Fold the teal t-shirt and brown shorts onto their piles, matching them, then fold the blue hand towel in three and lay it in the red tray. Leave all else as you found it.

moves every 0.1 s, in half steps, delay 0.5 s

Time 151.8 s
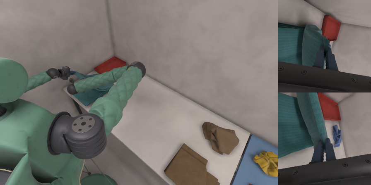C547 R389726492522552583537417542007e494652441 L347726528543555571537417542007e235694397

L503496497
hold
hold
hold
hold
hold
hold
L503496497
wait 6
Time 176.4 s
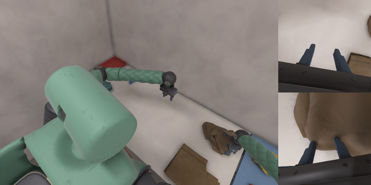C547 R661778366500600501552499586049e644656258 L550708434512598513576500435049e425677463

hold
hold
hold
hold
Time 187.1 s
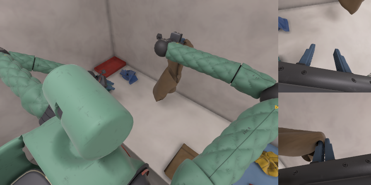C547 R563610462564521574513402516004e620598334 L446719474573566519524500403049e311611417

hold
hold
hold
hold
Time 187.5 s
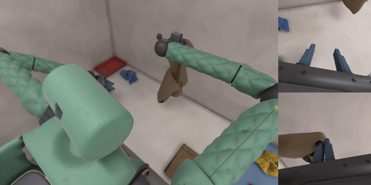C547 R563610462564521574513402516004e620598334 L446719473573566519524500403049e311611417

hold
hold
hold
hold
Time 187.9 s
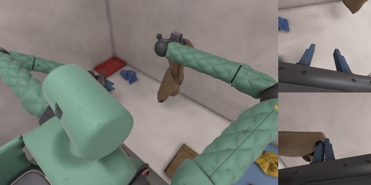C547 R563610462564521574513402516004e620598334 L446719474573566519524500403049e311611417

hold
hold
hold
hold
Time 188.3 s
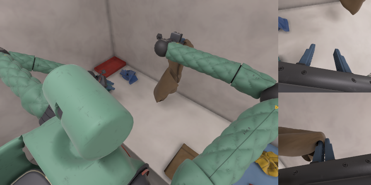C547 R563610462564521574513402516004e620598334 L446719474573566519524500403049e311611417

hold
hold
hold
hold
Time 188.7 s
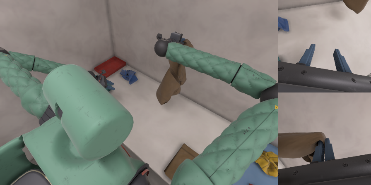C547 R563610462564521574513402516004e620598334 L446719474573566519524500403049e311611417

hold
hold
hold
hold
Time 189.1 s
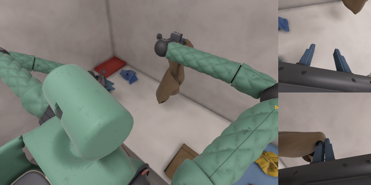C547 R563610462564521574513402516004e620598334 L446719474573566519524500403049e311611417

hold
hold
hold
hold
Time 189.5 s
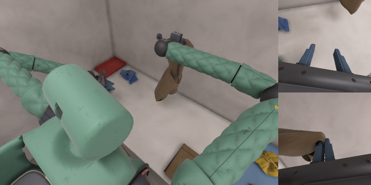C547 R563610462564521574513402516004e620598334 L446719474573566519524500403049e311611417

hold
hold
hold
hold
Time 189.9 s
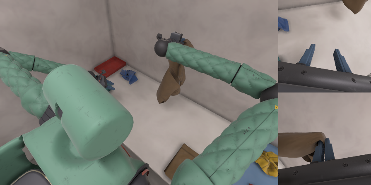C547 R563610462564521574513402516004e620598334 L446719474573566519524500403049e311611417

hold
hold
hold
hold
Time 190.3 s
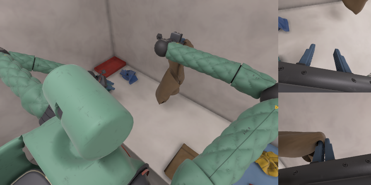C547 R563610462564521574513402516004e620598334 L446719474573566519524500403049e311611417

hold
hold
hold
hold
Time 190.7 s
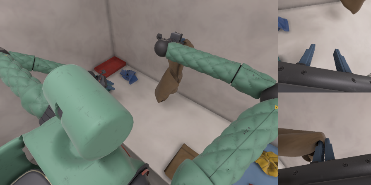C547 R563610462564521574513402516004e620598334 L446719474573566519524500403049e311611417

hold
hold
hold
hold
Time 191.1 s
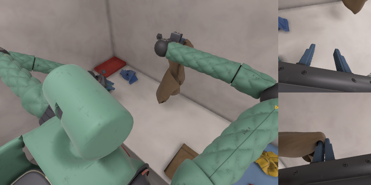C547 R563610462564521574513402516004e620598334 L446719474573566519524500403049e311611417

hold
hold
hold
hold
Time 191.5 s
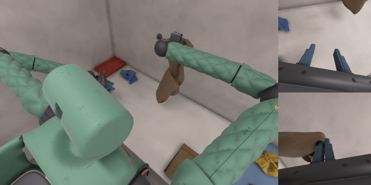C547 R563610462564521574513402516004e620598334 L446719474573566519524500403049e311611417

hold
hold
hold
hold
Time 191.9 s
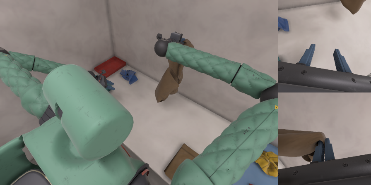C547 R563610462564521574513402516004e620598334 L446719474573566519524500403049e311611417

hold
hold
hold
hold
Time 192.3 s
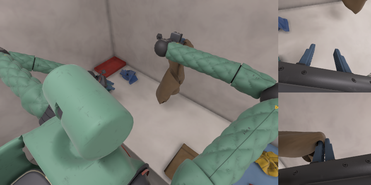C547 R563610462564521574513402516004e620598334 L446719474573566519524500403049e311611417

hold
hold
hold
hold
